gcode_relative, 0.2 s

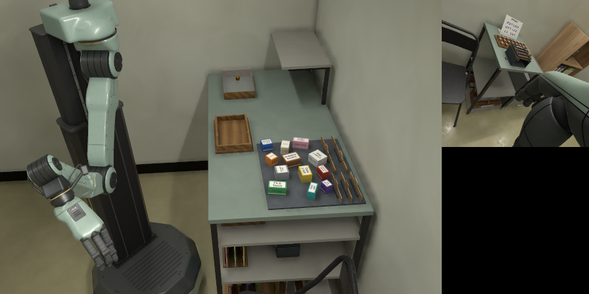R 471 -366 276, 0 0 -100, 100 0 0, 115, tips 19 -13 148, 27 125 149, 5 126 150, -16 126 145. Base. Camera 1258 -632 1178, -56 56 -61, 74 68 -5

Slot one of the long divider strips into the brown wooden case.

G91 G1 X0.6 Y0.5 Z-0.2
M100 (base) 9.5 0.5 6.0
